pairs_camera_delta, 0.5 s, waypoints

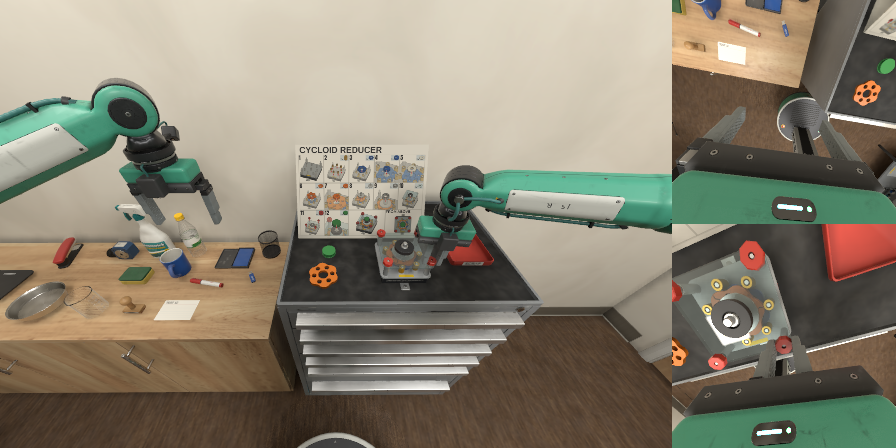R 244 90 569, -1 76 64, 99 8 -9, 23. L -310 -14 468, 0 77 64, 100 -1 1, 110. Base. Camera 529, 0 -76 -64

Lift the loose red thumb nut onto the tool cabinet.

R: position x=+0 y=-3 z=-3 rotation rx=+0.3 ry=-26.1 rz=-22.0 grip=-11 | L: position x=-1 y=+0 z=+0 | base forward=+0 left=+0 turn_left=+0.0
